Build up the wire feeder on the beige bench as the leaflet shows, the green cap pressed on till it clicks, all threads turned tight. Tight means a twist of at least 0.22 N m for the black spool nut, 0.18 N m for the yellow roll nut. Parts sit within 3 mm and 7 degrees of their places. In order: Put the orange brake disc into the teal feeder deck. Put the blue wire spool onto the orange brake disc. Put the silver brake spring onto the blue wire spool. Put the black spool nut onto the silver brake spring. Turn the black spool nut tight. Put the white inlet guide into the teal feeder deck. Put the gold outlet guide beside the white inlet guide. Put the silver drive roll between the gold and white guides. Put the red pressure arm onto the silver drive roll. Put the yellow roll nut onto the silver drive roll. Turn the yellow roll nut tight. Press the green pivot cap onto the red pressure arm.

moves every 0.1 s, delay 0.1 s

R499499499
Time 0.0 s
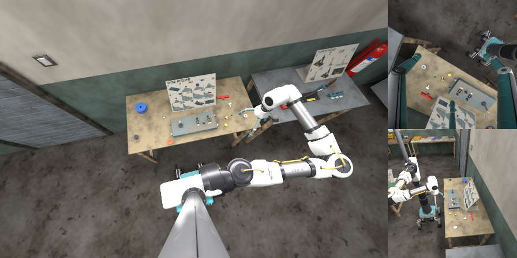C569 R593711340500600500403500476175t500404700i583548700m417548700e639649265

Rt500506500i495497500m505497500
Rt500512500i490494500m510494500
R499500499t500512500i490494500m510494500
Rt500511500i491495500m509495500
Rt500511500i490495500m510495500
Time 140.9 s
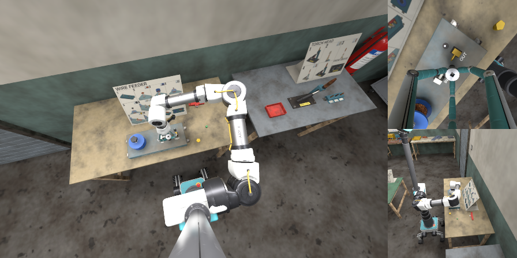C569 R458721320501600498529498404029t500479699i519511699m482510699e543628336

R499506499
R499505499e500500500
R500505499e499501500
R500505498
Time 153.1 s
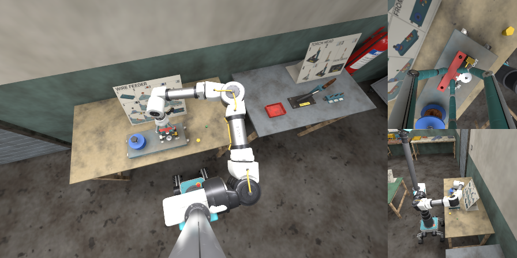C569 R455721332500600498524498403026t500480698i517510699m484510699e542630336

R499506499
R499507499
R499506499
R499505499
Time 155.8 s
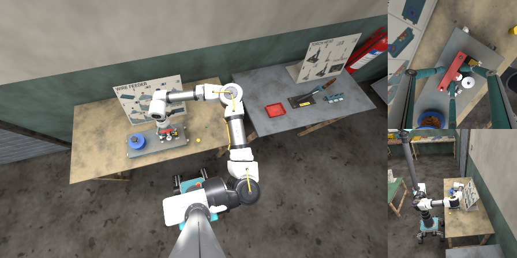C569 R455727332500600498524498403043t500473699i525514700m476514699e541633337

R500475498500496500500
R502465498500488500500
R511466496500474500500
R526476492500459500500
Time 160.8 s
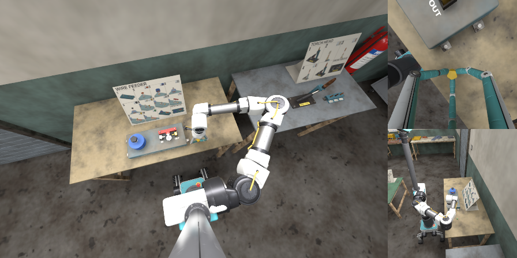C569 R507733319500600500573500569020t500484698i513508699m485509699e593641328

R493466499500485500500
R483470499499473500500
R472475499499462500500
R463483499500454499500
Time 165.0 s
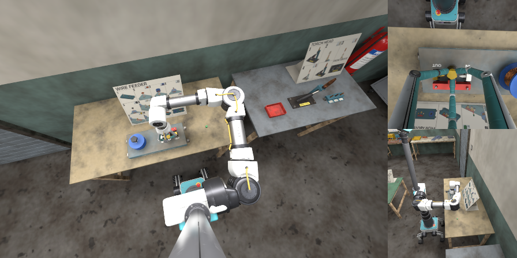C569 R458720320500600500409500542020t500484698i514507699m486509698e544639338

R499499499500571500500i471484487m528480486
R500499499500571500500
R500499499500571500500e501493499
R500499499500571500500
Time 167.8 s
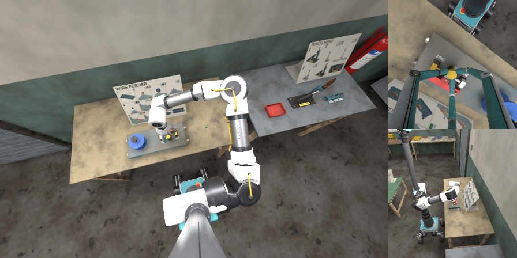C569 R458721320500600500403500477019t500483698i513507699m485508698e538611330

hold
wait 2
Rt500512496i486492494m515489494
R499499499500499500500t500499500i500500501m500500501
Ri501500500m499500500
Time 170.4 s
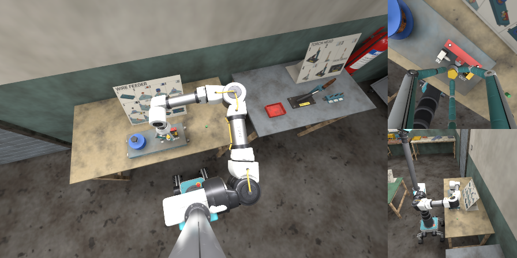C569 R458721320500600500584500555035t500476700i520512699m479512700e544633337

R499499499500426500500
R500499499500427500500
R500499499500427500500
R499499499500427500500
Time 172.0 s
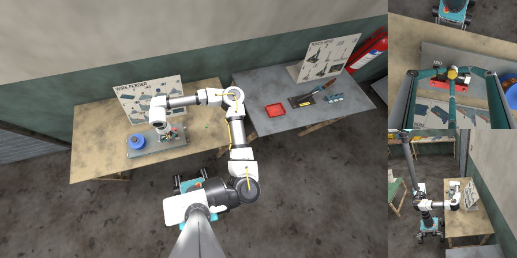C569 R458720320500600500400500506035t500476700i520512699m479512700e544641339

Rt500506500i497498501m505497500
R500499498500501500500
Rt500506500i496498500m505497500
R500499499500505500500t500506500i495497500m505497500
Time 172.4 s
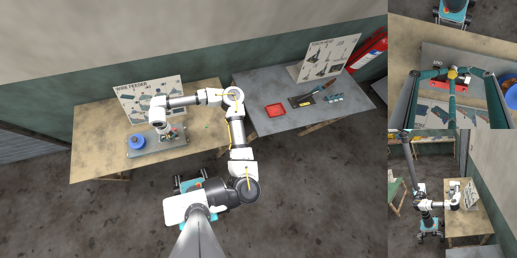C569 R458720320500600500400500507025t500482700i517510700m483509700e544641339

R499499499500523500500t500502500i495497500m501500500
R499499499500545500500t500502499i498499499m503499499
R499500499501561500500t500511496i487494495m513491495
R499500499501568500500t500519493i478489490m522486490e500493499
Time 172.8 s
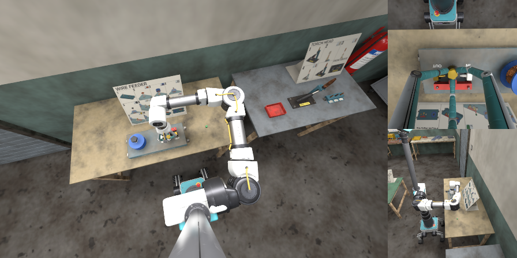C569 R458721320500600500411500546022t500483700i516508700m485509700e544640339

R499499499501570500500t500519493i476489490m522486490
R499499499500571500500
R499499499500571500500t500520492i474488489m524484489e502492499
R499499499500571501500t500518494i476490491m522486491
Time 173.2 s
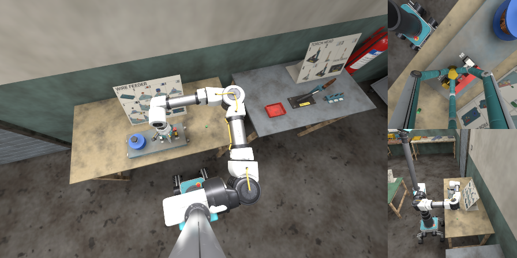C569 R458721320500600500474500597020t500485699i516508699m486509699e544638338

R499498499501571500500t500520493i474488489m524484489
R500499499500572500500t500522492i471487488m528483487
R500499500500572500500t500524490i468485485m530481485e500490498
R500498500500571500500t500524491
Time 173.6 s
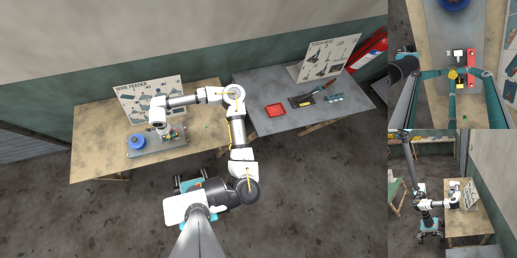C569 R458721320500600500545500589020t500485699i515508699m486508699e544635338

R500498499501571500500
R500498499500571500500
R501498499500571500500
R501499499500571500500
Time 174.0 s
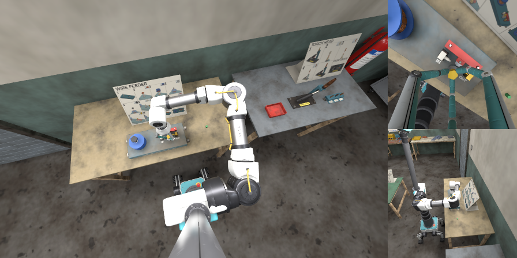C569 R458721320500600500596500527019t500485699i515508699m485508699e544632337

R501499498500571500500e498489497
R500498498500571500500
R500498498500572499500
R500498498500571499500
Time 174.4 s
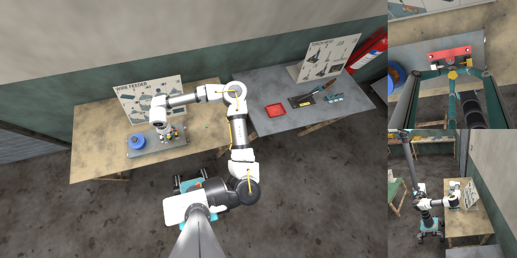C569 R458721320500600500578500438019t500485699i515508699m485508699e544627336

R500498498500571500500
R500498497500571500500e498484495
R500499497500571500500
R500498497500571499500
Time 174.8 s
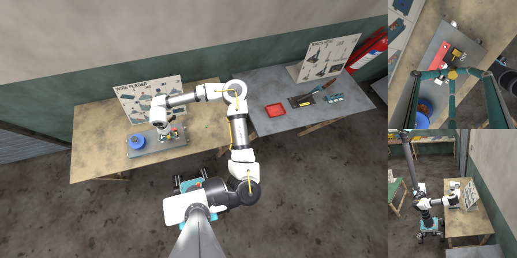C569 R458721321500600500507500400019t500485699i515508699m485508699e542623335

R499499497500571499500
R499498498500571500500i469486486m532482485e495483493
R499498498500572500500
R499498498500570500500
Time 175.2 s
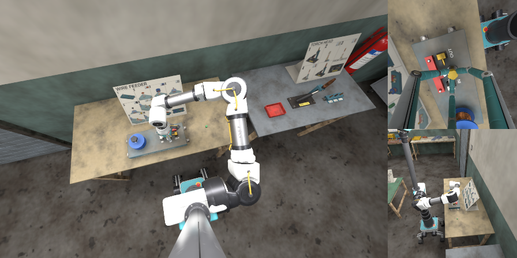C569 R458721321500600500431500428019t500485699i515508699m485508699e540617332

R499498498500560500500
R498498498500546500500
R498498498500528500500
hold
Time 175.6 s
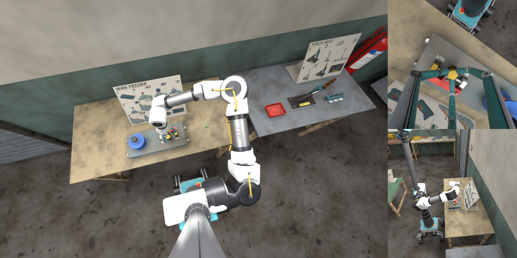C569 R458721320500600500402500479019t500485699i514508699m485508699e539612330

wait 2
Rm532483485
hold
Rt500512496i484492494m517491494
Rt500499500i500500501m500499500
R498498499500498500500i501500500m499500500
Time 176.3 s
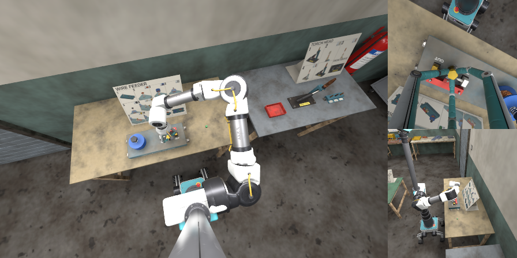C569 R458721320500600500401500483021t500484699i515508699m484508700e538612330

R499499499t500499500i501501500m499501500
R499499499500486500500t500500499i501502499m499502499
R500499499500465500500t500499500i502502500m498502500
R500499499500444500500t500495500i504503500m496503500
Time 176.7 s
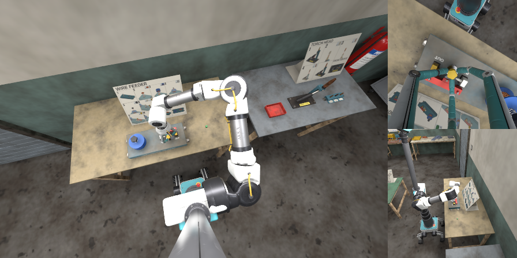C569 R458721320500600500405500468026t500481699i517510699m482509699e539613331

R500500499500432500500t500494500
R500500499501428500500t500496500m498502500e505517507
R499499499501427500500
R499499499501427500500
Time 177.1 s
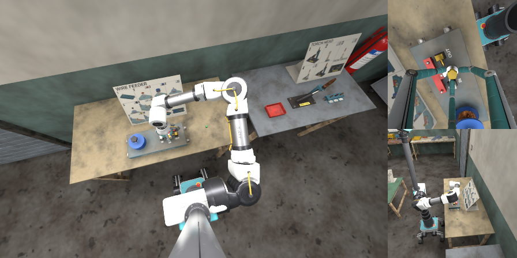C569 R458721320500600500458500409035t500476699i520512699m479512700e541619333

R499499499500426500500i501500500
R500499499500426500500
R500499499500426500500
R499499499500427500500e503513504
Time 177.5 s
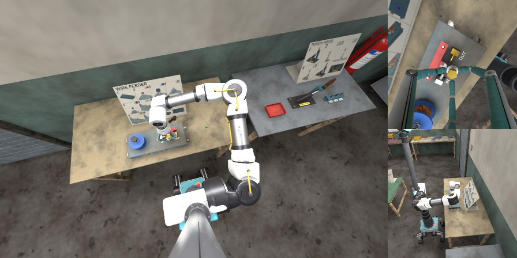C569 R458721320500600500542500409036t500476699i521512699m479512700e543625335

R499499499501427500500
R499499499501427500500
R500499498501426500500
R500500499500426500500
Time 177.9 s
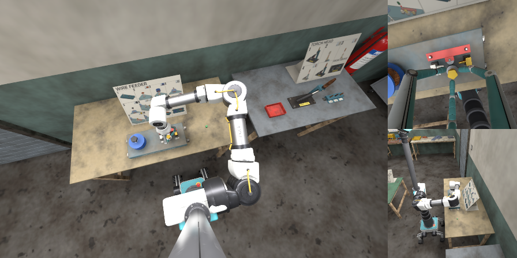C569 R458721321500600500596500472036t500476699i521512699m479512700e543629337

R499499499500426500500
R499499499500426500500e501510502
R499499499500426500500
R499499498500427500500
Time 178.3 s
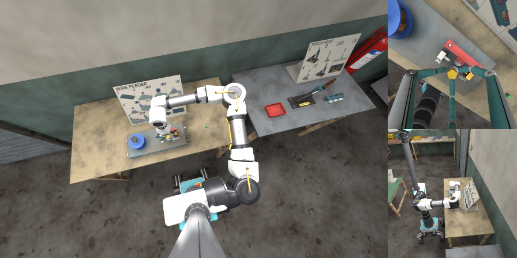C569 R458721321500600500583500556036t500476699i521512699m479512700e544633338

R499500498500427500500
R500499499500427500500
R500499499500426500500e503509502
R499499499500426500500
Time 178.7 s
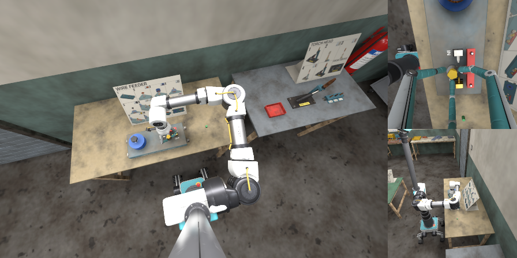C569 R458721320500600500512500599036t500476699i521512699m479512700e544637338

R499499499501426500500
R499499499501426500500
R500499499500426500500e502507501
R500500499500427499500
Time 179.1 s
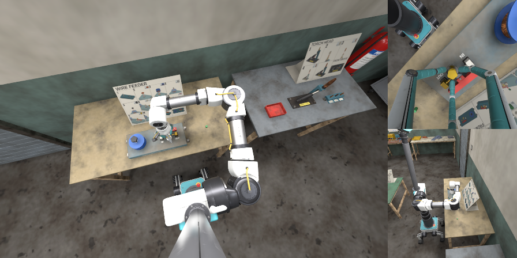C569 R458721320500600500432500573036t500476699i521512699m479512700e545639338

R499499499500427499500
R499499498500439500500
R499499499500462500500
R500499499500483500500
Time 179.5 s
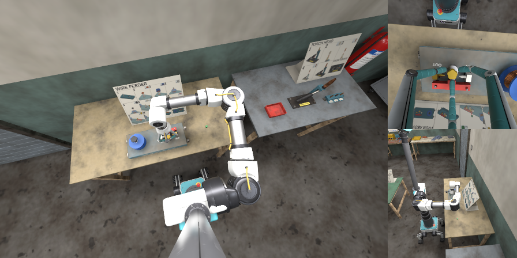C569 R458721320500600500401500510036t500476699i521512699m479512700e545641339

hold
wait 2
Rt500502500i498499500m503499500
R499500499500501500500t500504500i496498500m505498500
Rm505497500
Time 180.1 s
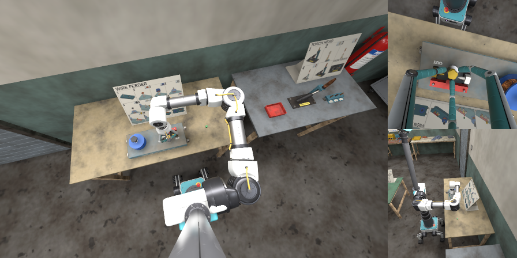C569 R458721320500600500400500506035t500476699i521512699m479512700e545641339

R499499499500505500500t500504500i496498500m504497500
R499499499500523500500t500504500i496498500m504497500
R499499498500545500500t500504501m501500500e500494499
R499499498500561500500t500499500i501500500
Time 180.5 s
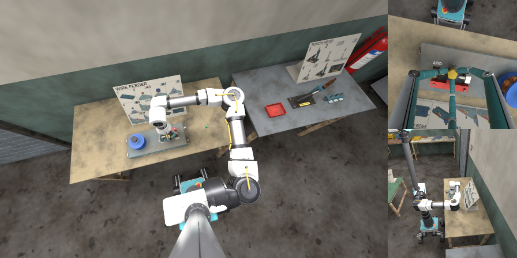C569 R458721320500600500402500521024t500482699i516509699m485510700e545641339

R500499498501568500500t500508497i490494496m512491495
R500499499500570500500t500517493i477488491m524484489
R499499499500571500500t500524491i469483486m531480485
R499499499500571500500e500493499
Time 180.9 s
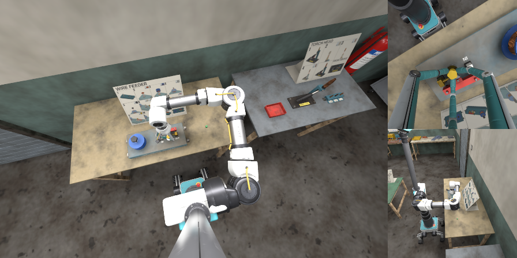C569 R458721320500600500445500584020t500483698i515507699m487510699e545639338

R499499499500571500500i470485487m528479486
R499498499500571500500i469487487m527478486
R500498499500572500500
R500499499500572500500e499490498
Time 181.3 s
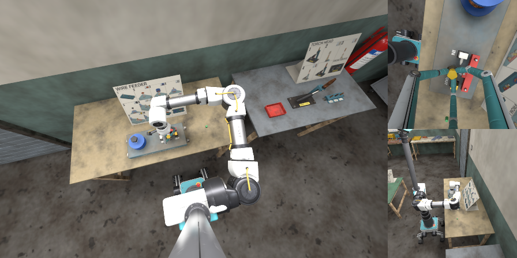C569 R458721320500600500525500597020t500484698i515506699m488511699e544636338

R500499498500571500500
R500498498500571500500m527477486
R499498498500571500500
R499498498500571500500t500519493i473490489m522479488
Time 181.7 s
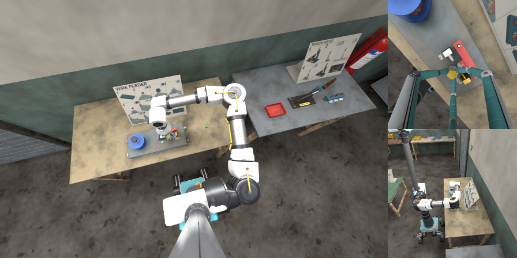C569 R458721320500600500589500546020t500483698i515506699m488510699e544633337

R499499498500571500500t500521492i470489487m525477486e498488497
R499499498500571500500t500522492i468488487m526476486
R499498498500571500500
R499498498500571500500t500520493i472489488m523478487
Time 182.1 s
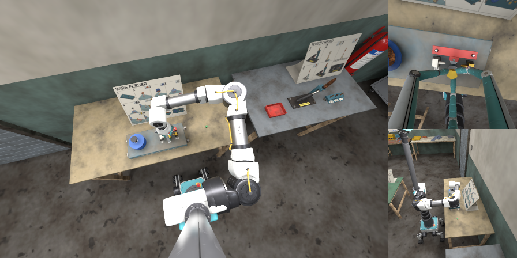C569 R458721320500600500594500466020t500483698i515507699m487510699e543629336

R499499498500571500500t500523492i469488487m526477486
R499499498500572500500m526476486e498487497
R499498498500572500500
R499498499500571500500
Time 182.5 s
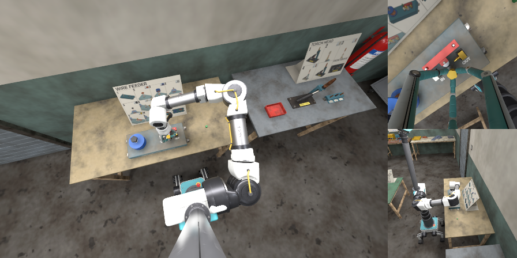C569 R458721320500600500537500407020t500483698i514507699m487509699e542624335

R499499499500571500500
R499499499500571500500e496484494
R499499499500571500500
R499498499500571500500
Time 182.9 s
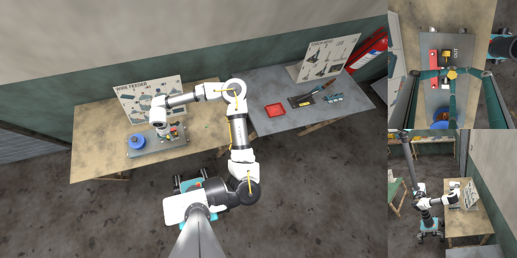C569 R458722320500600500457500410020t500483698i514507698m486509699e541619333

R499499499500570500500
R499499499500560500500
R499499499500547500500
R499499499500529500500
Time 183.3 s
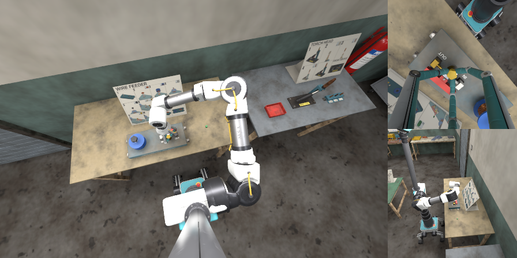C569 R458721320500600500409500459020t500483698i514507698m486509699e540615331

Rt500516495i479493492m519481490
Rt500515495i480493492
hold
Ri480492492m520482490
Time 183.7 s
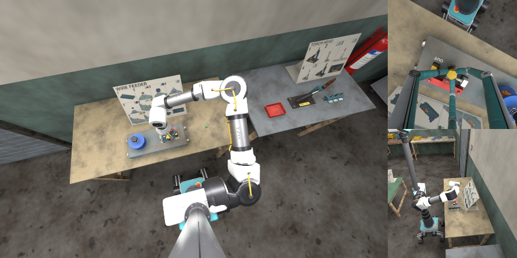C569 R458721320500600500401500483020t500483699i513508698m485508699e539613331

hold
Rt500508498i491494497m511493496
Rt500499500i500499500m501501500
R500499500500499500500i501500500m500501500
Rt500499500i501500500m499501500
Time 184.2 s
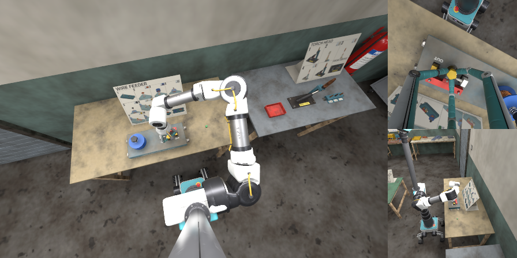C569 R458721321500600500401500483024t500481699i514510699m483508700e539613331

R500499499500486499500t500498500i501500500m498501500
R499499499500464499500t500497500i502501500m498501500
R499499499500444500500t500497500i503501499m497501500
R499499499500433500500t500499500m497501500e508517508
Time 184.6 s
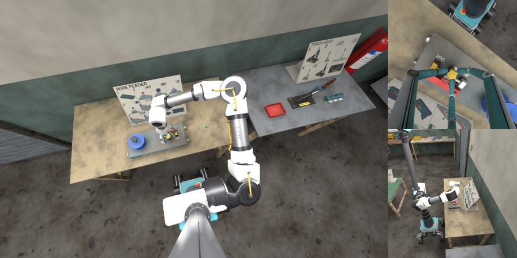C569 R458721321500600500413500452029t500478699i517511699m481509700e540616332

R500499499500428500500t500499500i503501500m498502500
R500499499500427500500t500499501i503501501m499503500
R499499498500426500500t500498501
R499499499500426500500e504516506
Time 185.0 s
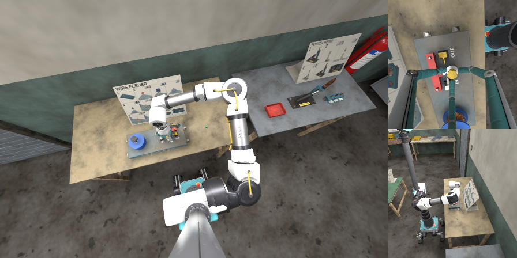C569 R458721320500600500478500402035t500476700i520512699m479512700e542622334

R499499499501426500500i501500500
R499499499501426500500
R499499499500427500500
R500500499500427500500
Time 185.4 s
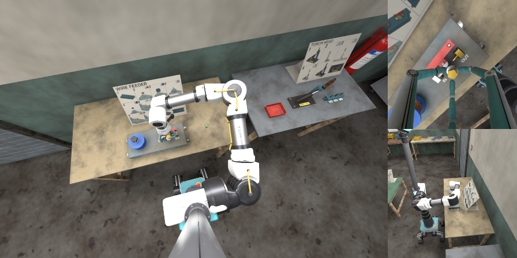C569 R458721321500600500560500420036t500476700i521512699m479512700e543627336

R500499499500426500500e502512503
R500500498500426500500
R499499498500426500500
R499499498500426500500
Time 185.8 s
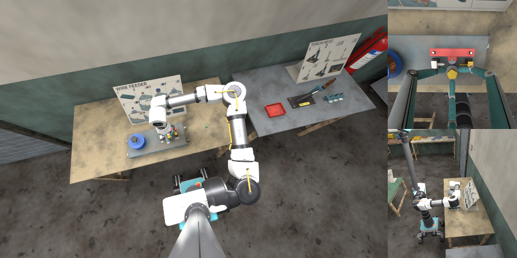C569 R458721321500600500600500494036t500476700i521512699m479512700e543631337

R499499499500426500500
R499499499500426500500e502509502
R499499499500426500500
R499499499500426500500
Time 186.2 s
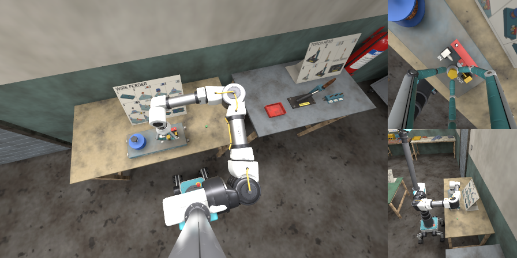C569 R458721320500600500569500572036t500476700i521512699m479512700e544635338

R500499499500427500500
R500499499500427500500
R500499499500426500500e504509502
R499499499500426500500
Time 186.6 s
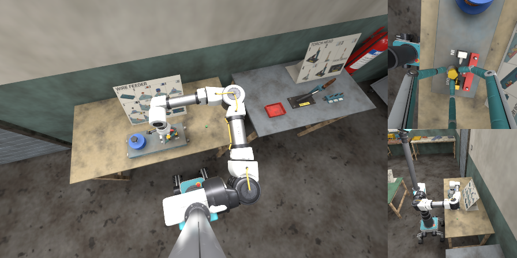C569 R458721320500600500490500599036t500476700i521512699m479512700e544638338

R499499499500426500500
R499499499500426500500e501507501
R500500499500426500500
R499499499500426500500
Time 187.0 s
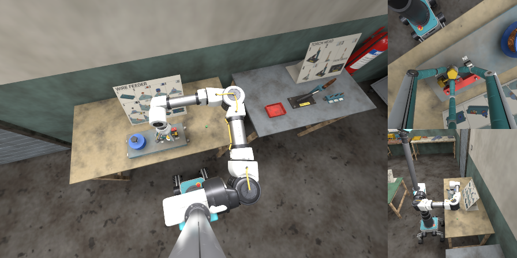C569 R458721320500600500418500557036t500476700i521512699m479512700e545640338

R499499498500439500500
R499499499500462500500
hold
hold
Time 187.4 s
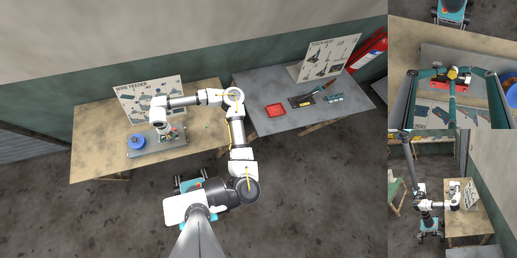C569 R458721320500600500400500506036t500476700i521512699m479512700e545642339

hold
hold
Rt500504500i498499501m503498500
R499499498501501500500t500506500i496498501m505497500
Rt500506500i496497500m505497500
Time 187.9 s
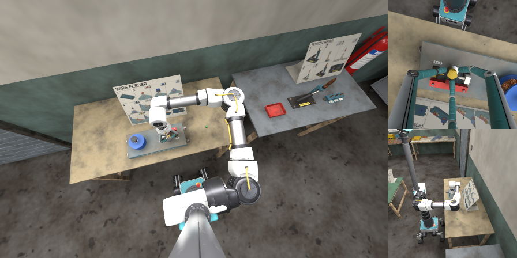C569 R458721320500600500400500505030t500480700i519511700m482511700e545642339

R499499499500505500500t500506500i495496500m505497500
R499499499500523500500t500501500i495497500m505497500
R499500499500545500500i495497499m501500499e500494499
R499500499500561500500t500508498i492496497m507495497
